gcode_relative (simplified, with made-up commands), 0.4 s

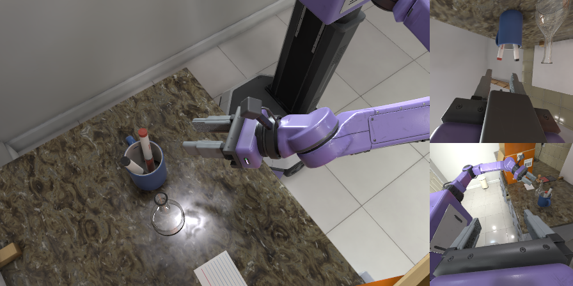R 352 -100 346, 5 91 -42, 100 -6 -2, 94. L 592 282 189, 60 -68 -42, 79 61 13, 41. Camera 745 528 754, -27 -35 -90, -82 58 3

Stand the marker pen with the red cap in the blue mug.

T2 G91 G1 X-0.9 Y0.2 Z0.5
